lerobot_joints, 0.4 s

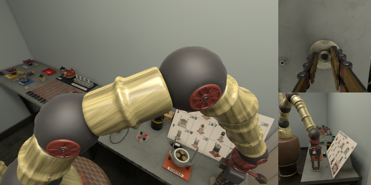R joints 50 36 22 82 1 40 -142, 447 -496 24, 0 0 -100, -100 -3 0, 27. Torso joints 201. Base. Camera 40 -297 710, 69 41 -60, 52 -85 2
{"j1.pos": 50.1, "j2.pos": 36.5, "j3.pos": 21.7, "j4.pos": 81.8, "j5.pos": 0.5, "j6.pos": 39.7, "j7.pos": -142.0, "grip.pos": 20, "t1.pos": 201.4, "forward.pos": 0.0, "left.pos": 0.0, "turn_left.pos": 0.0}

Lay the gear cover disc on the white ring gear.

{"j1.pos": 50.1, "j2.pos": 32.5, "j3.pos": 20.1, "j4.pos": 83.0, "j5.pos": 0.4, "j6.pos": 44.0, "j7.pos": -141.9, "grip.pos": 12, "t1.pos": 201.5, "forward.pos": -0.1, "left.pos": 0.2, "turn_left.pos": 0.0}
